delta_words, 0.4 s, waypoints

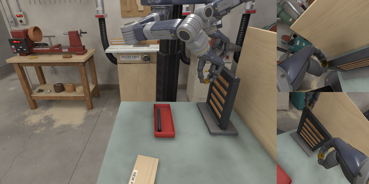R 274 282 630, 0 100 0, 97 0 25, 19, tips 15 27 124, 24 60 125, 7 62 125, -10 43 56, -22 42 51. L 417 253 862, 0 100 1, -99 0 -15, 19, tips 15 -28 124, 24 -62 126, 6 -61 125, -10 -42 56, -22 -42 51. Base. Camera 578, -1 47 88, 100 3 0

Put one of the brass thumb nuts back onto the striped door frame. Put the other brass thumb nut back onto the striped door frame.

R right 71 up 30 away 7 ccw 17 close 15t502520494i498490496m499490496r500499500l500500500 L right 1 tipaway 0 close 15t502480494i498511497m499508497r500500500l500500500 B500500500
